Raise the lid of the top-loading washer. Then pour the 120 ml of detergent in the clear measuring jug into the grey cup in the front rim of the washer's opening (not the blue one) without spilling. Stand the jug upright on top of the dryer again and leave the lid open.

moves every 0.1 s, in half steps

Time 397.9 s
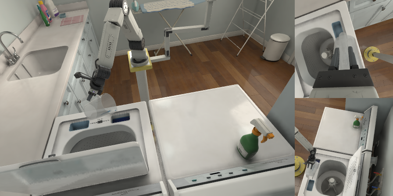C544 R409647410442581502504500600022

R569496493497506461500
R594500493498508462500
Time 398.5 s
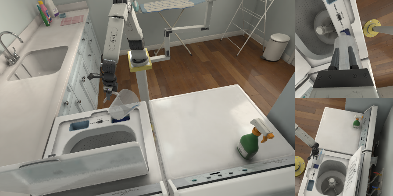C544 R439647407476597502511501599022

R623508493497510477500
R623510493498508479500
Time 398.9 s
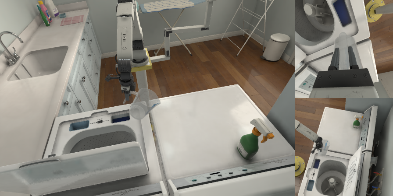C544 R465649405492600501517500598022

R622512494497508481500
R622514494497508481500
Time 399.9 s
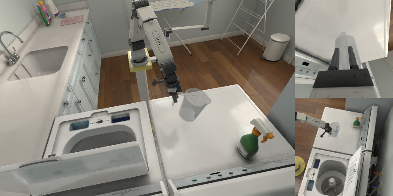C544 R526656402519598493531501595022

R620514490496506484500
R618514491494506485500
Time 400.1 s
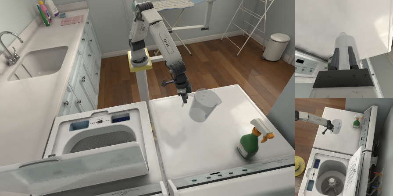C544 R539657401524597492533500594022

R617514489495508487500
R617514489495508487500
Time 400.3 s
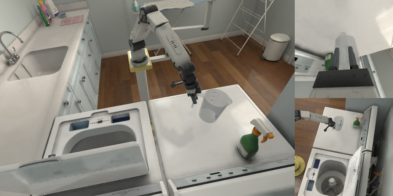C544 R551659400528596489536500593022

R617516489494506485500
R612520490492506486500
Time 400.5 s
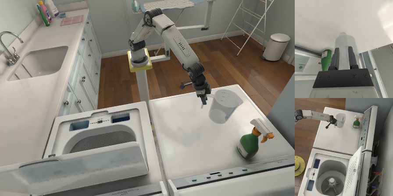C544 R563661399532594487538500593022

R604524490493506488500
R570532492494504489500
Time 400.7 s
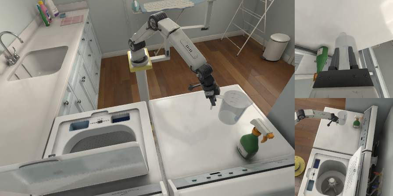C544 R574663398535592484540501592022

R536538494
R510534497
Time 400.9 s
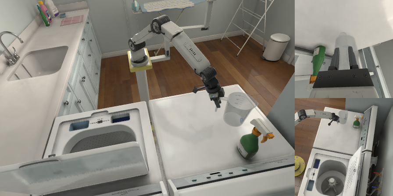C544 R579667397537591483541500591022

R504524498499500498500
R500512500
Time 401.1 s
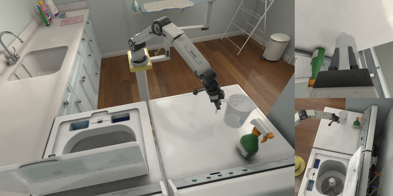C544 R579670397538591483541501591022

hold
hold
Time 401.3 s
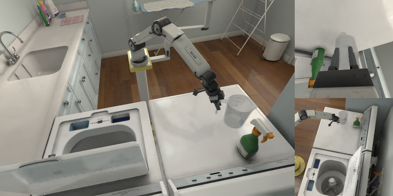C544 R579671397538591483541500591022

hold
hold
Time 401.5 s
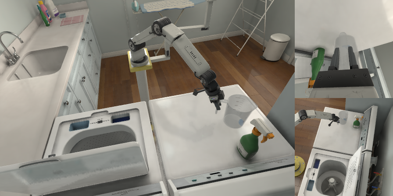C544 R579671397538591483541500591022

hold
hold
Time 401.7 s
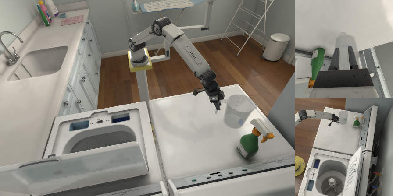C544 R579671397538591483541500591022

R500502500500500500526
hold
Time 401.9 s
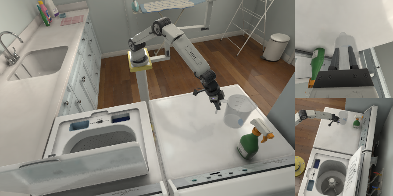C544 R579671397538591483541500591023

hold
hold
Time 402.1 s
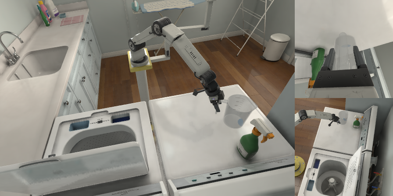C544 R579671397538591483541500591048

R498496501500500500505
R493482504
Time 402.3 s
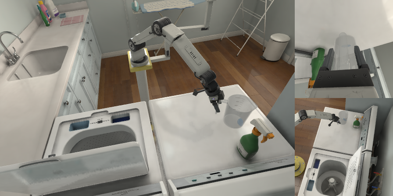C544 R579671397538591483541500591053

R485464506500500500505
R478446510
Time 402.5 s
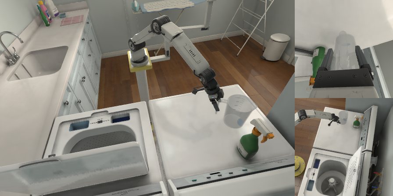C544 R578667398539591483541500591058

R474432511500500500504
R474424511
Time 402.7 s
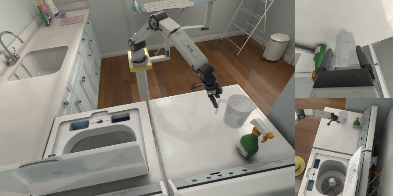C544 R575660399539591483541500591062

R476422511500500500504
R478424510
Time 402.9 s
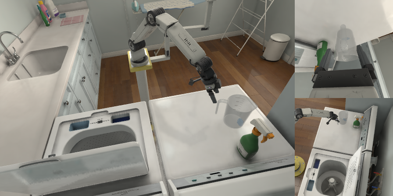C544 R573652400539591482541500591066

R481434508
R487450505
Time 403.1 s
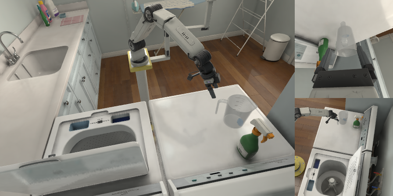C544 R570645401539591482541500591066

R493468504
R496484502
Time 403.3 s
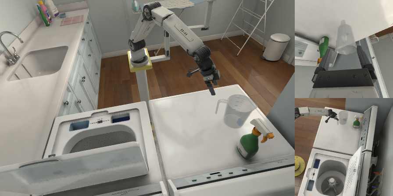C544 R570641401539591482541500591066

hold
hold
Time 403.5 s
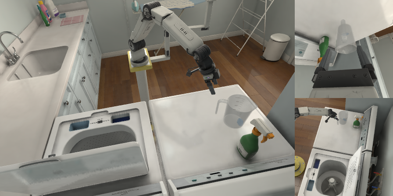C544 R569641402539591483541500591066

hold
hold
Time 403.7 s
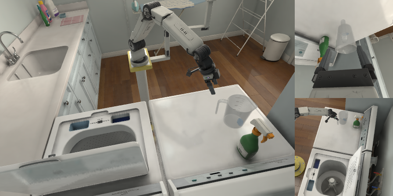C544 R569641402539591482541500591066

hold
hold
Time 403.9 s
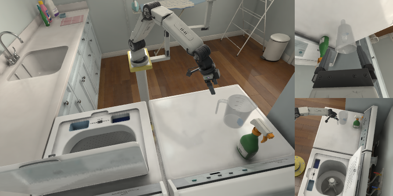C544 R569641402539591482541500591066

hold
hold
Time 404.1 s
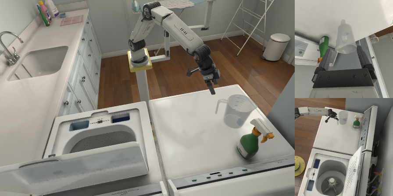C544 R569641402539591483541500591066

hold
hold
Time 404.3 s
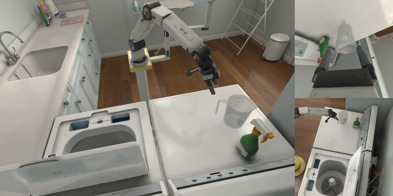C544 R569641402539591483541500591066

hold
hold
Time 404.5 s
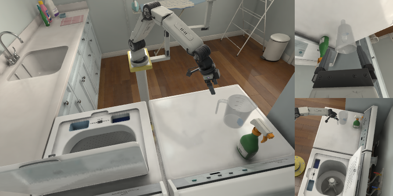C544 R569641402539591483541500591066

hold
hold
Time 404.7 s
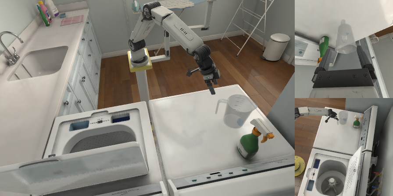C544 R569641402539591483541500591066

done
